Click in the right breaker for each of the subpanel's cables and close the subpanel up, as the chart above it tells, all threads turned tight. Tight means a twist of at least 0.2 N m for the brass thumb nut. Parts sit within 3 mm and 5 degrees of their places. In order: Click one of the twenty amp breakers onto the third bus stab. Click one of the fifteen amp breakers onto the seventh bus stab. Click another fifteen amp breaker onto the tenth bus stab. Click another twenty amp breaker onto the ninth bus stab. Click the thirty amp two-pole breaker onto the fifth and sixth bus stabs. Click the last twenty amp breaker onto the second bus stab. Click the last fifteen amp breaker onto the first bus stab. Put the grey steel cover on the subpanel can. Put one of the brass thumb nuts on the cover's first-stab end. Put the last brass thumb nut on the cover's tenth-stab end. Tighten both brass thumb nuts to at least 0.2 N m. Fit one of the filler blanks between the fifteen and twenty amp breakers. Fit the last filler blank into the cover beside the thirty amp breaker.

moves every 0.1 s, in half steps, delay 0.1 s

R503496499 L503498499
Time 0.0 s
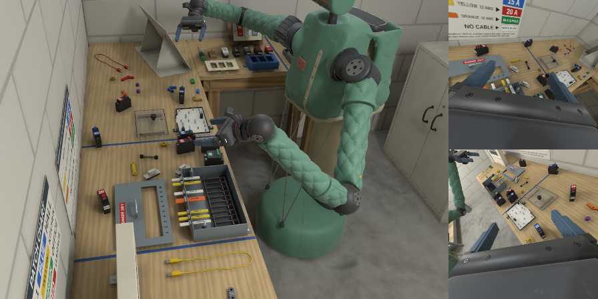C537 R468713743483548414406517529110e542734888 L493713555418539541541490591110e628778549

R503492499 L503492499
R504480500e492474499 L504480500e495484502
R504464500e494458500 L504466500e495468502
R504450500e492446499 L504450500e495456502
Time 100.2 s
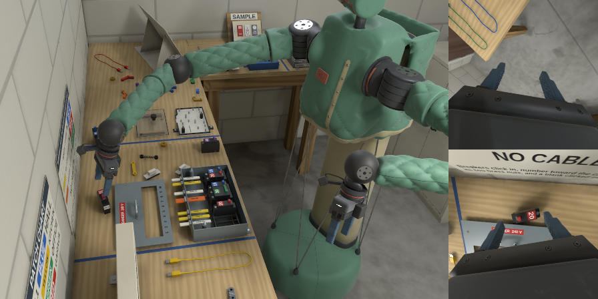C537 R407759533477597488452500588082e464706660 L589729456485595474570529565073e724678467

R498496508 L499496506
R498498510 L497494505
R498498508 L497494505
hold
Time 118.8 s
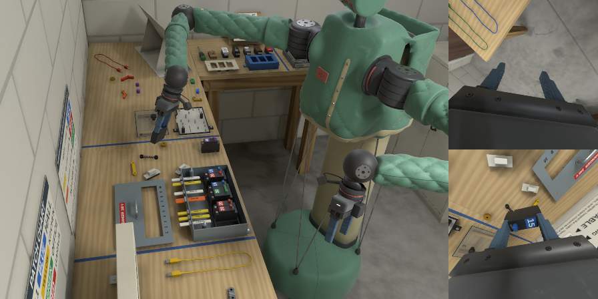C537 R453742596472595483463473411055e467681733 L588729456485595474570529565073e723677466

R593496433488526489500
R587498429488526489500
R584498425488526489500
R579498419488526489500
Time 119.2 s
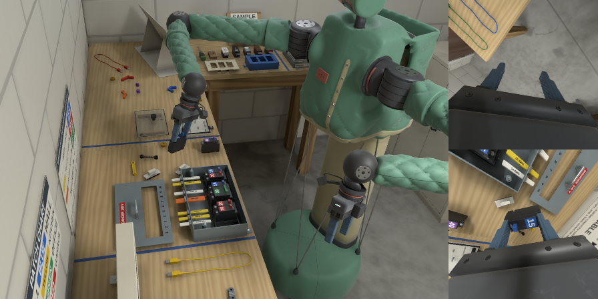C537 R474742579477595480443470423055e461684714 L588729456485595474570529565073e723678466

R576496417488526489500e485516394
R571498413488524491500e489516393
R568496409488524491500e492516390
R562496407488526489500
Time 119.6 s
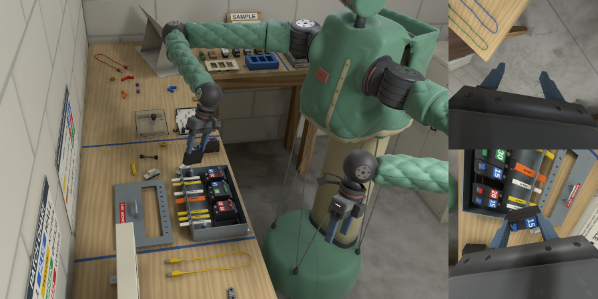C537 R487742563479595477430469436055e459686699 L588729456485595474570529565073e723677466

R558496406490526488500
R554494405495526487500
R555500408499524485500
R555500412506524483500
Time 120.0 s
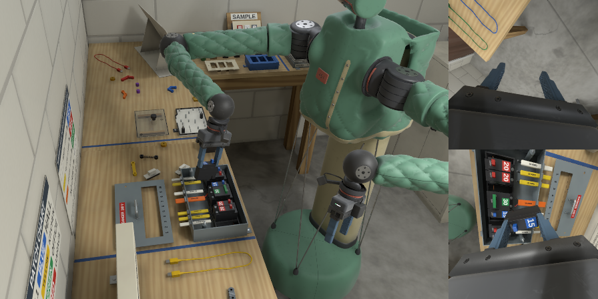C537 R500742540484596476415475454055e460691670 L588729456485595474570529565073e723678466

R551502417513524480500
R548506423518524482500
R547510428522522482500
R543516434522522484500e540512384
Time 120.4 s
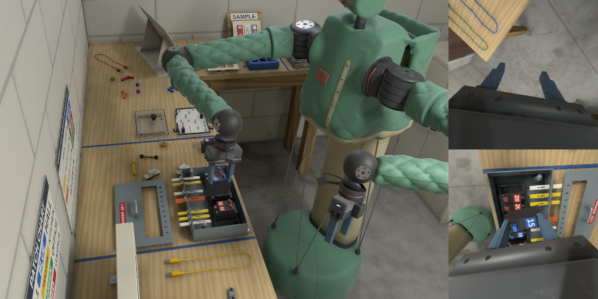C537 R509744525493599488407489465055e464693652 L588729456485595474570529565073e723678466

R537522443517520489500e538512404
R528524459510516494500
R515518477505512497500
R506508493
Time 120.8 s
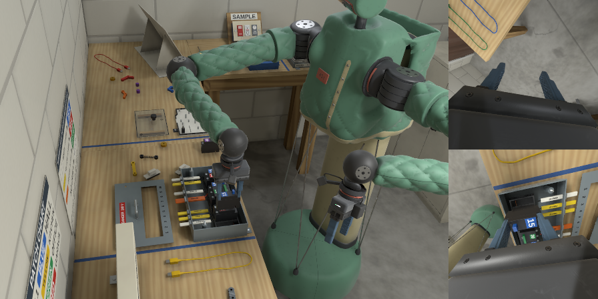C537 R516749514500600500403500477055e470695634 L588729456485595474570529565073e723678466

hold
hold
R502496502
R502498500
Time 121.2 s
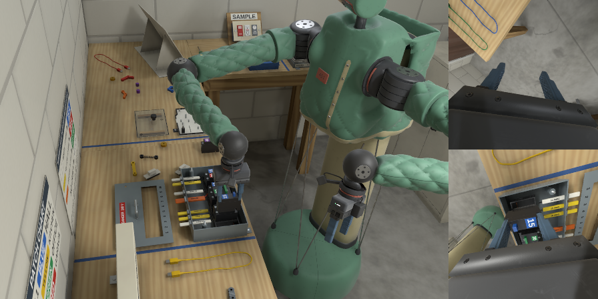C537 R516750513500600500402500479055e471696632 L588729456485595474570529565073e723678466

R502506502
R502518502
R502536502
R502550502
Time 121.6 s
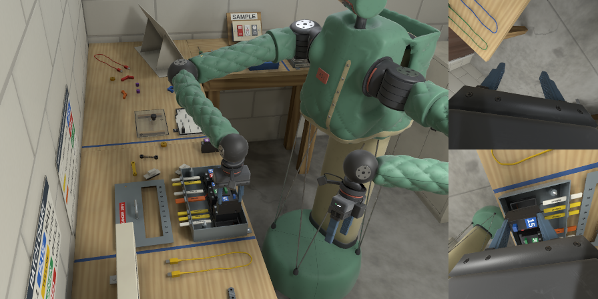C537 R517754513500600500402500479055e472698632 L588729456485595474570529565073e723678466

R501556504
R501556504
R499548504
R500536502
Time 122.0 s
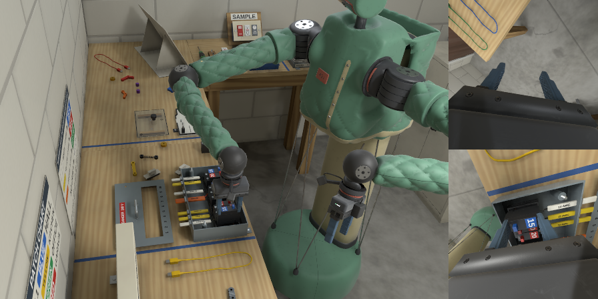C537 R516766513500600500402500479055e473704632 L588729456485595474570529565073e723678466

R502528502
R502526502
R502520502
R502522502
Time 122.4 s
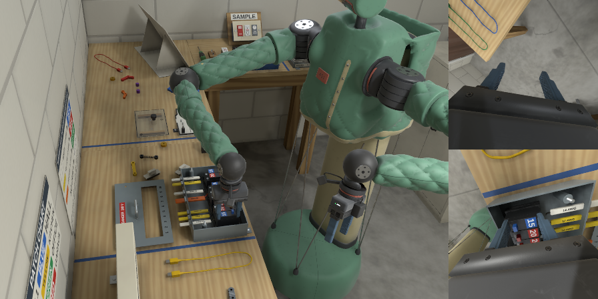C537 R516770513500600500402500479055e473706632 L588728457485595474570529565073e723677466

hold
R502524502
hold
hold
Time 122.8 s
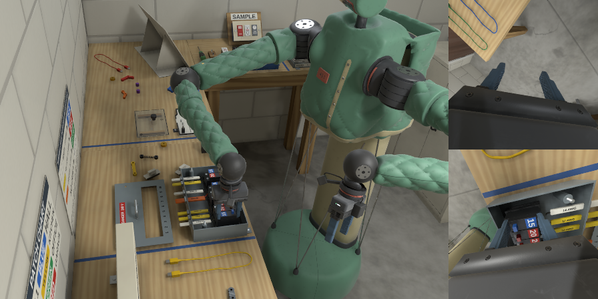C537 R516770513500600500402500479055e473707632 L588729456485595474570529565073e723678466

R502514502
R502504502
R502498502
R502494502
R502492502
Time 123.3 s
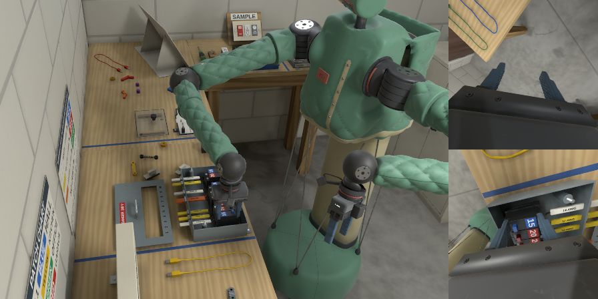C537 R516770513500600500402500479055e473706632 L588729456485595474570529565073e723678466

hold
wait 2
R502496502500500500517
hold
hold
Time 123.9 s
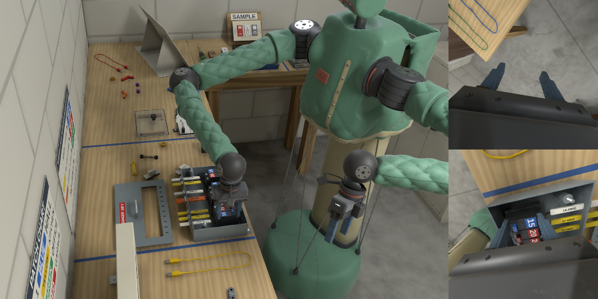C537 R516770513500600500402500479055e473706632 L588729456485595474570529565073e723678466

hold
R502498502
hold
hold
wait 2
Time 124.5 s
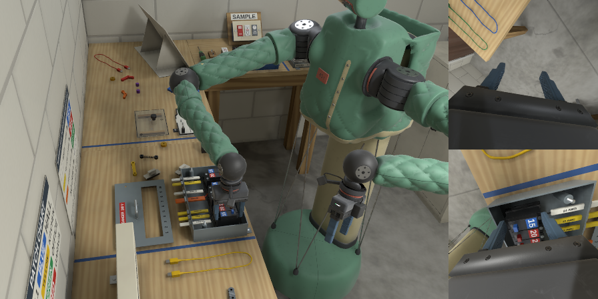C537 R516770513500600500402500479072e473706632 L588729456485595474570529565073e723678466

hold
R500488502
R500476502
R495454503498500502500
R485438505495500503500
R464426506488500506500
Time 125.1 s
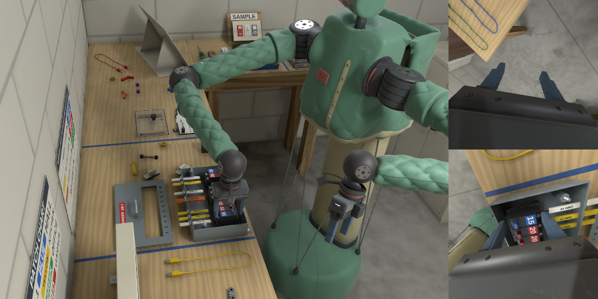C537 R516764513499600500402499479072e472702633 L588729456485595474570529565073e723678466

R443428510483500511500
R415438514476500515500
R398452516473500519493
R390470516475500519500
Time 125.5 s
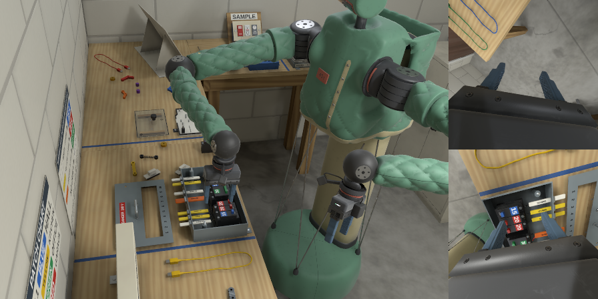C537 R502751515491599486403488480072e466695645 L588729456485595474570529565073e723678466

R385480517480500516488
R383490521489502514500
R382496523497502512496
R386502524506502512500
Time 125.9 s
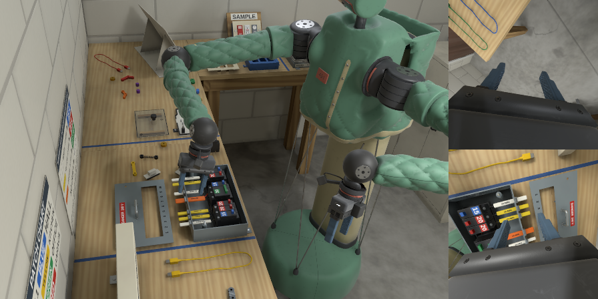C537 R481747518481595475405476482059e463694655 L588729456485595474570529565073e723678466

R383508527510502512500
R385518530515504514500
R393530527518504512500
R411542523516504510500
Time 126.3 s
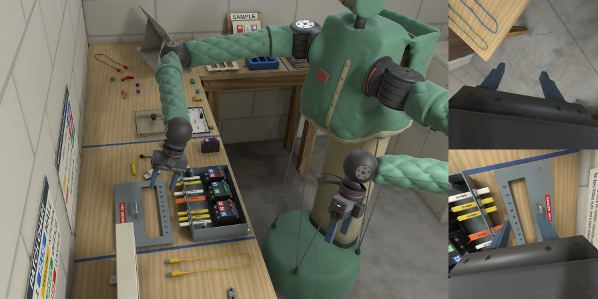C537 R457750523473595482407470482055e462692659 L588729456485595474570529565073e723678466

R433550518512502509500
R458546513509502506500
R477532509505502503500
R492516507
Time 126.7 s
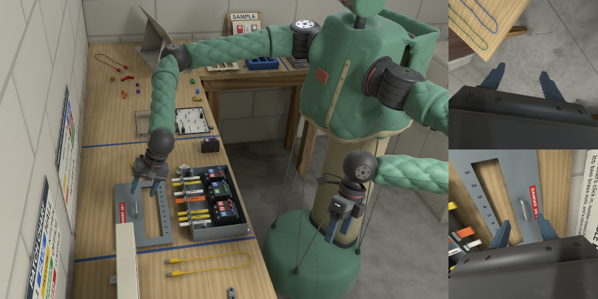C537 R441761526467594492408466480055e463694657 L588729456485595474570529565073e723678466

hold
hold
hold
R498506502
